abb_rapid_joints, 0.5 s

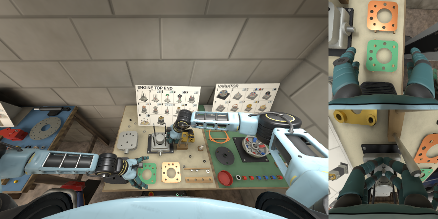R joints 66 32 -100 99 -111 59 71, 403 -40 893, 0 23 -97, -100 -1 0, 0, tips 18 -6 131, 19 7 130, -19 12 131, -19 -10 131. L joints 60 64 -121 130 -141 29 -93, 228 108 876, 1 -52 -85, -100 -5 2, 112, tips 19 66 131, 19 -66 131, -19 -66 131, -19 66 131. Torso joints 832. Base. Head 0 52. Camera 129 1 1526, 62 0 -79, 0 -100 0
T_ROB_R: MoveAbsJ [65.6,31.8,-99.8,99.0,-110.7,59.3,70.6], vmax, fine, tool0;
T_ROB_R: g_MoveTo 0.0;
T_ROB_R: Set_thumb [18.5,-6.2,130.6];
T_ROB_R: Set_index [18.6,6.9,130.4];
T_ROB_R: Set_middle [-18.6,11.9,131.4];
T_ROB_R: Set_ring [-18.6,-10.2,131.4];
T_ROB_L: MoveAbsJ [60.2,64.0,-121.5,129.8,-141.1,28.6,-93.5], vmax, fine, tool0;
T_ROB_L: g_MoveTo 111.7;
T_ROB_L: Set_thumb [18.6,66.1,131.0];
T_ROB_L: Set_index [18.6,-66.1,131.0];
T_ROB_L: Set_middle [-18.6,-66.1,131.0];
T_ROB_L: Set_ring [-18.6,66.1,131.0];
Set_torso [832.0];
Set_base [0.0,0.0,0.0];
Set_head [-0.1,51.6];

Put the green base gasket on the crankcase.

T_ROB_R: g_MoveTo 0.1;
T_ROB_R: Set_thumb [18.5,-3.5,130.0];
T_ROB_R: Set_index [18.6,3.1,128.9];
T_ROB_R: Set_middle [-18.6,5.8,129.3];
T_ROB_R: Set_ring [-18.6,-4.2,129.4];
T_ROB_L: MoveAbsJ [57.1,60.8,-121.4,123.7,-140.4,23.4,-97.8], vmax, fine, tool0;
